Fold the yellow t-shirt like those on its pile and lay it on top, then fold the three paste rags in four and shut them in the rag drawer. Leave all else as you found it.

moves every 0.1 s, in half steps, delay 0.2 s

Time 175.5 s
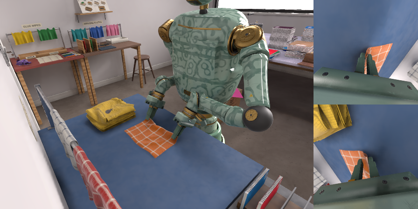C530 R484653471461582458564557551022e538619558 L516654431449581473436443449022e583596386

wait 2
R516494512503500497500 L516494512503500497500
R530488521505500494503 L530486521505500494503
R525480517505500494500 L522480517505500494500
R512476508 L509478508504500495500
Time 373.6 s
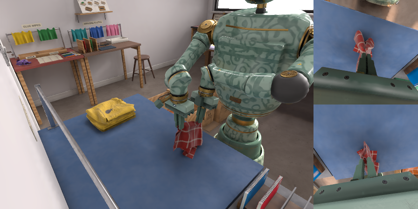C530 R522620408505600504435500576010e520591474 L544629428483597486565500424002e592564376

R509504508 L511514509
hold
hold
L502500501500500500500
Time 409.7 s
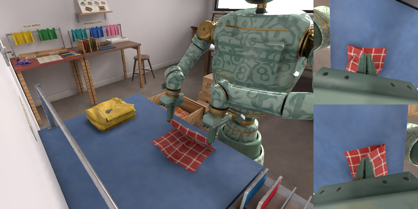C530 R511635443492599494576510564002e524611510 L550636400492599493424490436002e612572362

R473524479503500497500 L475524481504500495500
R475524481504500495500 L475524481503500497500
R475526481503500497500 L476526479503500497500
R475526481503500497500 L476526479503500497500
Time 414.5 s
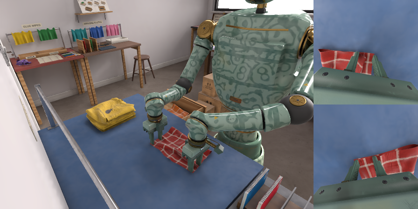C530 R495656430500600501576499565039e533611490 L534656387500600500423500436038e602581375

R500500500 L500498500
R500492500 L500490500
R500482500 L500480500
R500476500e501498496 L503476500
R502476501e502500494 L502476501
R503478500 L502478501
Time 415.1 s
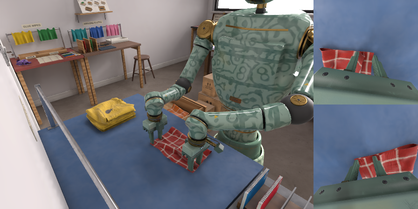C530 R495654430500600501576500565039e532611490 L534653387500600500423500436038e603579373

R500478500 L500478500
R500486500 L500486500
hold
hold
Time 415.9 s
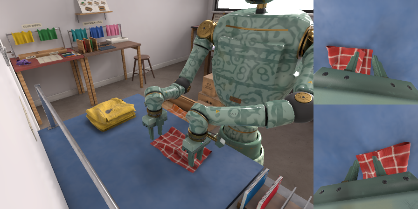C530 R495648429500600501573500568039e530609490 L534647388500600500426500432038e603577371

R498470490500466497500 L517474520498466506500
R498478490500468500500 L514482520498466506500
R501488490500468500500 L513490522498466506500
R504494490500466497500 L513494525499466507500
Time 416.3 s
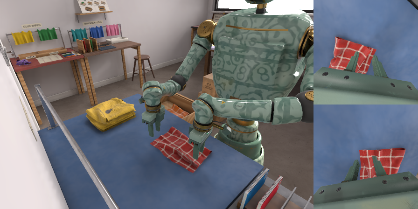C530 R494641427501600501554499584039e524605489 L538641392494600496447494416038e607574367

R505498488500466497500 L513498525499468507500
R506498487500466500500 L512500526502468507500
R509498484498466499500e509498484 L510500528502466507500
R507498482500468497500e514498478 L511500530501466508500
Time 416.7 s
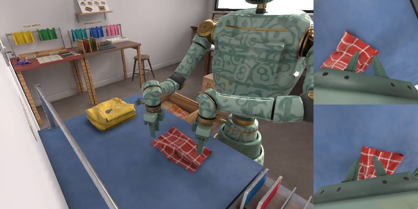C530 R495641424502600501530498596039e522603488 L540641398490599494471491405038e608574366

R510500482501468498500 L509500532501468508500
R510500479500466500500 L506500532501468508500
R510500479498466499500e510494479 L505500531501468508500
R511498478498466499500e511494478 L504500532501468508500
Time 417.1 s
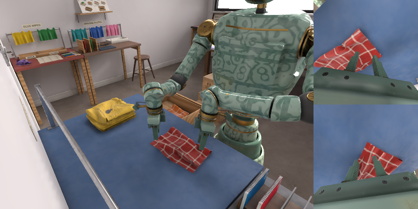C530 R497641420503600502504498600039e524602483 L542641405485598491497490401038e607575367

R511498478500468500500e510494477 L500498534501466508500
R511500478500468500500e510494477 L497498531501466508500
R513500476500466497500e510492477 L494500532502468507500
R517502475500466497500e513494476 L490506533502468507500
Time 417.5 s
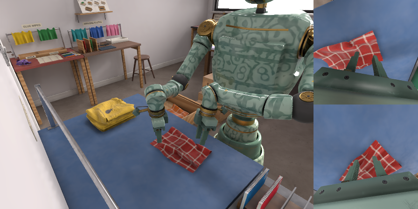C530 R499641414503600503475498597039e526601478 L542641412482597486526491404038e604576370

R522506474498466499500e521498476 L488510535503466508500
R525512474498466499500e528500477 L486514538505466510500
R531516474498466499500e531500477 L486518538504468511500
R535520472498466499500 L483520541504468511500
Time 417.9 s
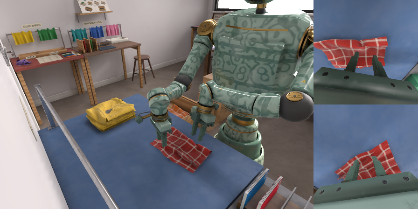C530 R504643408505600503450500587039e530600472 L539644420479596484550496414038e599579376

R532518475500470500500 L483520538503470508500
R522510484500482500500 L490512523503482505500
L498502509
hold
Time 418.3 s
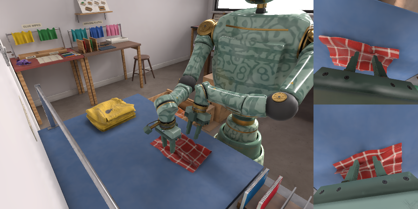C530 R510646404504600504436500576039e535599468 L536647426477596482565501424038e596583383

hold
hold
Re493500505
Re485498508
R500502500 L500502500
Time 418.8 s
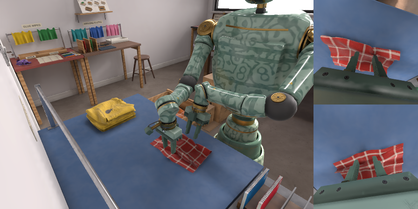C530 R510646404504600503435500576039e535599469 L536647427477596482565501424038e596583383

R500512500 L499512502
R501524498 L500522503
R500530500e522506493 L500526506
R501528498499498502500 L500526506
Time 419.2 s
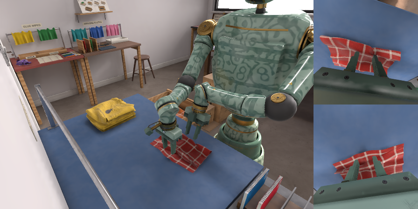C530 R510649404505600504436500576039e535599469 L536650427477596482565501424038e596584384

R501528498 L500524506
R500526500 L500520503
R500514500 L500510503500500500497
L502504501500500500508
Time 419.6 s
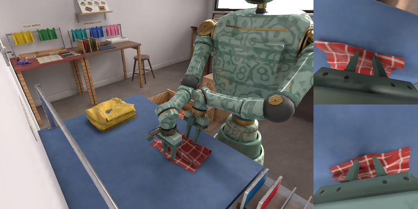C530 R510655404504600503435500576039e538600467 L535654428477596482565501424038e596587386

hold
hold
hold
hold
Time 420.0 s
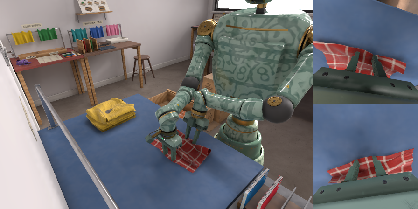C530 R510656404504600503435500576039e538600467 L535655428477596482565501424036e597588386

R502500501
R502502501 L500502500
R500504500 L500504500
R501504498 L500504500
R502506501 L498504499
R502506501 L498504499
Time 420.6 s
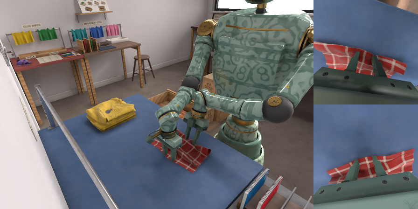C530 R510656404504600503435500576039e539600467 L535656428477596482565501424036e597588386

hold
hold
R502506501501500498492 L498504499500500500493
hold
hold
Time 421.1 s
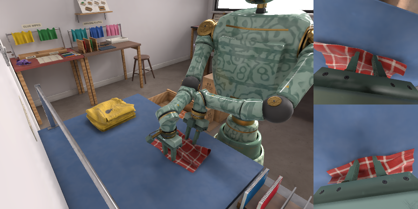C530 R510656404504600503435500576033e539600467 L535656428477596482565501424029e597588387

hold
R502504501500500500494 L501504498500500500494
hold
R502504501501500498493 L501504498498500499494
R502506501
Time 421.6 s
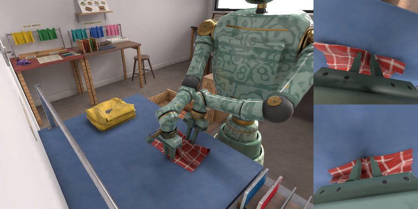C530 R510656404504600502435501576026e539600467 L535656428477596482565502424024e597588386

R500506500500500500493 L501506498500500500493
hold
R502504501502500501494 L501506498500500500494
R502504501501500498494 L501506498498500499494
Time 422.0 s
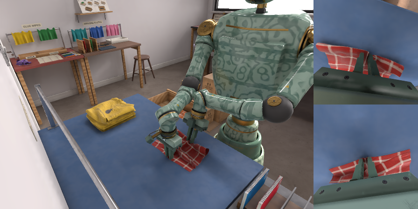C530 R510656404504600502435501576012e539600467 L535656428477596482565502424013e597588386

R502504501501500498495 L501504498
R502506501
hold
L501506498
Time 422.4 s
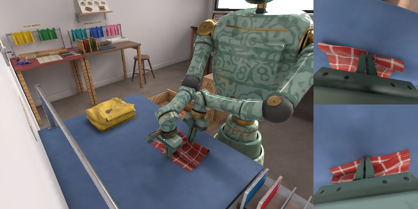C530 R510656404504600503435500576003e538600467 L535656428477595482565501424004e597588387

R503504500
hold
L501506498
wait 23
R503506500
hold
R503504500
L501506498500500500495
hold
hold
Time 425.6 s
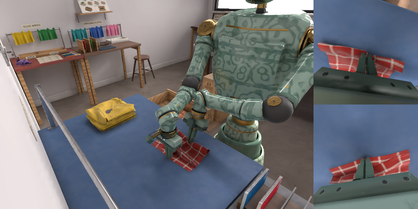C530 R510656404504600503435500576003e539600467 L535656428476595482564502424003e597588386

hold
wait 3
R502496501 L501498498503500500500
R502484501 L504490498506500502500
R500476500 L503484500509500505500
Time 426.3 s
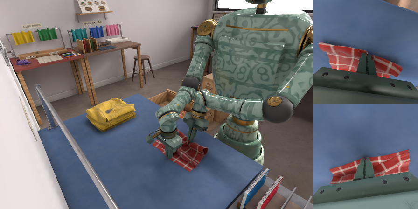C530 R510656404504600503435500576002e539600467 L535656428476595482564502424003e597588386

R500474500 L502482501509500505500
R500476500 L500480500
R500476500 L500480500502500501500
R502476501 L502480501
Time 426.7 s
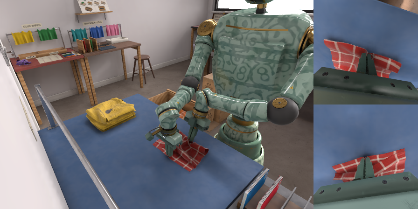C530 R510652403504600503435500576002e537600467 L535653428473596488564508424003e599587383

R502476501 L502478501501500498500
R500476503 L501478498
R500478503 L500478500500500497500
R500476500 L502476501
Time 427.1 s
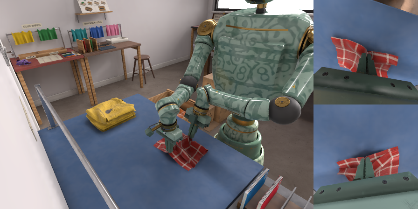C530 R510646404504600503435500576002e535599468 L535648427474596488564508424003e599585381

R500476500 L502474501498500499500
R502476501 L500474500
R503478503 L502476501
R500486503 L502484501
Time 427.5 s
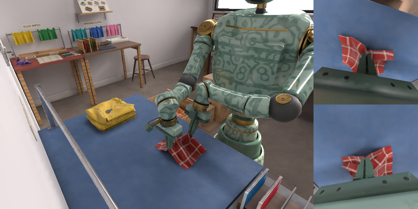C530 R510641404504600503435500576002e533598468 L535643427475596488564507424003e597582380

L500494500498500499500
L500500500
hold
hold
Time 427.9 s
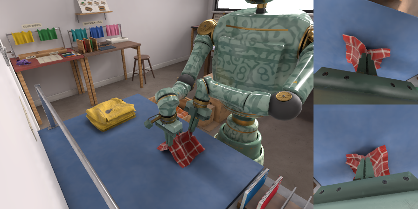C530 R510639404504600503435500576002e532598469 L535640427475596487564506424003e596580380

hold
R502486501 L502484501501500498500
R502472501 L502470501
R500466500 L500466500500500497500
R500466500 L500466500500500494500
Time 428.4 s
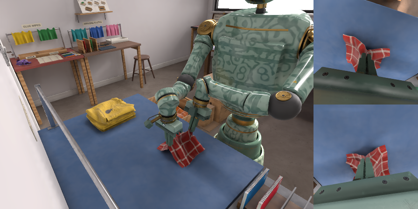C530 R510637404504600503435500576002e531597469 L535638427476596488564506424003e596579379

R499468502 L500468503
R500468500500502497500 L500466503500500497500
R502466501 L502466501501500496500
R502466501 L500466500501500496500
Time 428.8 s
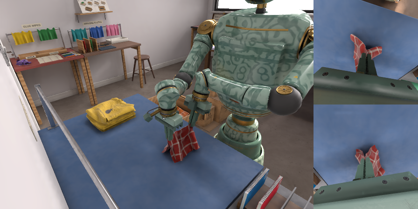C530 R510630404504600503435500576002e527594469 L535631428479597488565505424003e593573379

R502468501 L500466500498500496500
R500466500 L502466501498500496500
R500466500501500498500 L502468501501500496500
R502470501 L502470501
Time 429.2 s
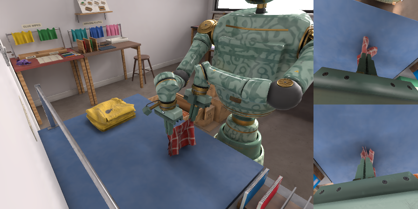C530 R510622404505600503436501576002e523590469 L535622427482598487565502424003e591567378

R502482501 L502480501500500497500
hold
hold
L500500500
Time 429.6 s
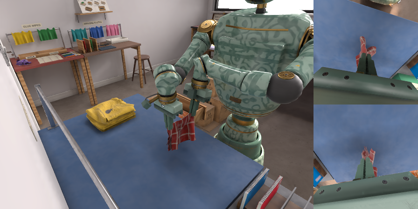C530 R510617404505600504435501576002e521587469 L535618428484598488565501424003e590563378

R500498500
hold
hold
hold
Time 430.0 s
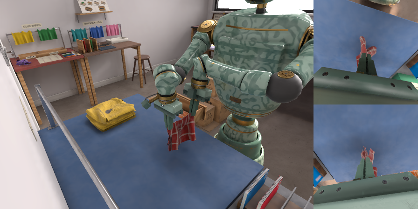C530 R510617404506600504435501576002e521587469 L535618427484598488565501424003e590564378

hold
hold
hold
hold
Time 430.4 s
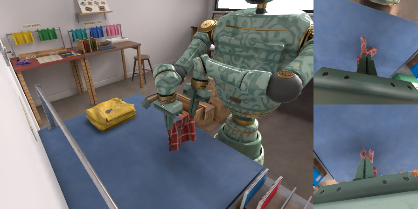C530 R510617404506600504435501576002e521587469 L535618427484598488565501424003e590564378

hold
hold
hold
hold
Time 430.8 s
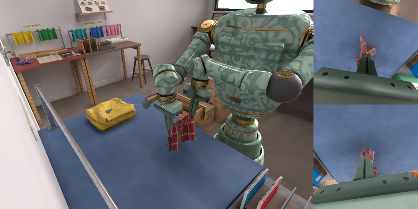C530 R510617404506600504435501576002e521587469 L535618427484598488565501424003e590564378

hold
hold
hold
hold
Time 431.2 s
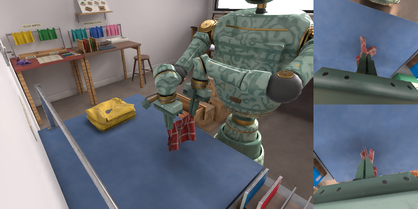C530 R510617404506600504435501576002e521587469 L535618427484598488565501424003e590564378

hold
hold
R514496517 L517498517
R529494533 L531496535501498498500
R534494540 L535494541503500497500
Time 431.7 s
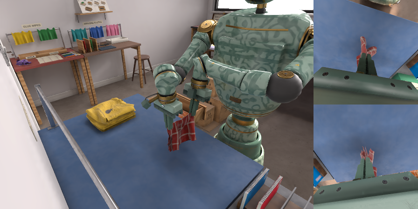C530 R510617405506600504436501576002e520588470 L536618428484598488565501424003e590563378

R534494540 L537494540
R535494539 L535494539503500497500e491494511
R534494537 L534494537e489496512
R522496524 L522496524
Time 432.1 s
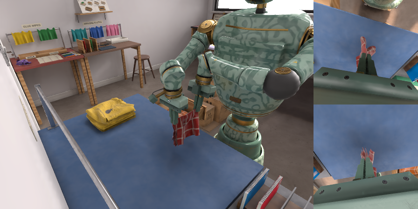C530 R518616414505600504435500576002e513589479 L544617437485598489565501424003e588561380

L509498508500500497500
L503500500
L500500500
hold
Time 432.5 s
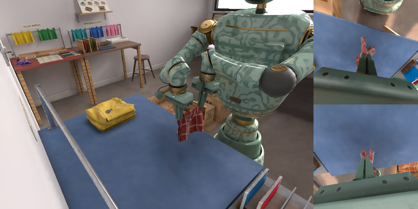C530 R521616417506600504435500576002e512589481 L547616440486598489565500424003e587560382

hold
R500498500
hold
B500500496
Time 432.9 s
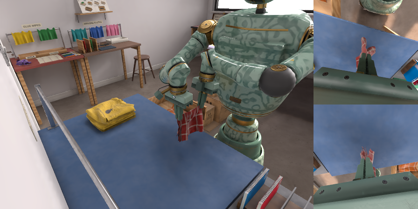C530 R521616417506600504435500576002e512588481 L547616440486598489565500424003e587560382

B501499488
B501498478
B502497467
B503495456
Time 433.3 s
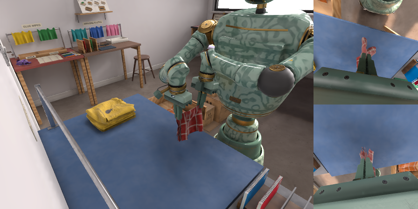C530 R519616420506600504437500578002e511588486 L546616442486598490563501422003e583560383

B503494448
B503494440
B504494434
B504493429
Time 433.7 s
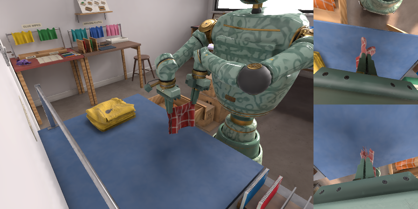C530 R509616436506600503449500586002e510588504 L538617454485598492551500414003e565560391

B504492425
B504492423
B504493422
B504493425
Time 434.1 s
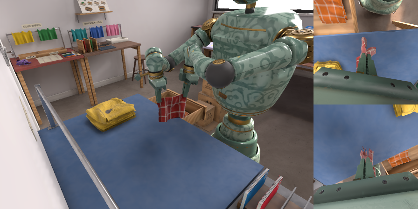C530 R498616464507600502470500595002e515588530 L530617475483598495531500405003e542560408

R501498498502500501500 B504493427
B504493431
B504493438
L503498500503500500500 B504494445
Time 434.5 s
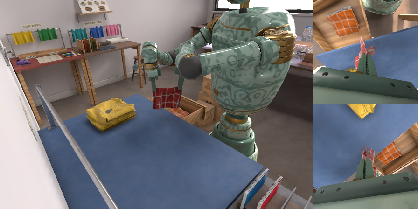C530 R493616494507600501492500600002e524588554 L528617497483598499508500400003e524560429

B503496453
L501500498500500500500 B502497462
B501497472
B501498484
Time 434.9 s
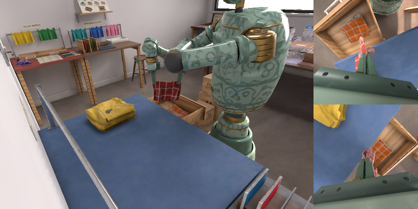C530 R494616515507600499508500600002e534588568 L529616513483598503492501400003e515560444

B501499494
hold
hold
hold
